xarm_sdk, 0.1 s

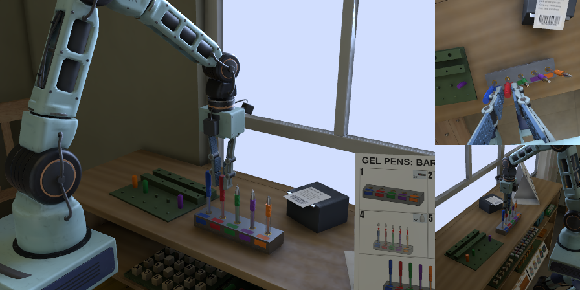R 435 -137 142, 0 0 -100, -6 -100 0, 20. Camera -509 -759 644, 78 52 -34, 56 -83 -1
arm.set_servo_cartesian([434.6, -137.0, 142.3, 179.9, -0.3, -3.4])
arm.set_gripper_position(126)

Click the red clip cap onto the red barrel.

arm.set_servo_cartesian([434.9, -137.1, 142.9, 179.9, -0.2, -3.2])
arm.set_gripper_position(177)
